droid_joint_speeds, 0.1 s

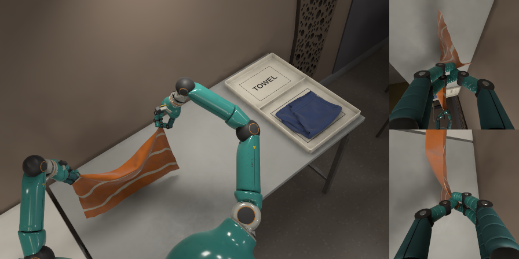R joints 131 72 -61 76 115 -94 40, 576 -189 1191, 27 44 -86, 95 -1 30, 0, tips 0 -2 142, 12 3 145, -12 5 145. L joints 129 70 -57 74 -70 98 44, 583 197 1187, 27 -39 -88, 96 7 26, 0, tips 0 1 141, 12 -5 145, -12 -1 143. Torso joints 384. Base. Camera -372 207 2367, 55 -32 -77, -58 -81 -7

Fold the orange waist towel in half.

[0.00, 0.00, 0.00, 0.00, 0.00, 0.00, 0.00, 1.00, 0.000, 0.000, 0.000, 0.000, 0.000, 0.000, 0.000, 0.000, 0.000, 0.00, 0.00, 0.00, 0.00, 0.00, 0.00, 0.00, 1.00, 0.000, 0.000, 0.000, 0.000, 0.000, 0.000, 0.000, 0.000, 0.000, 0.000, 0.000, 0.000, 0.00]
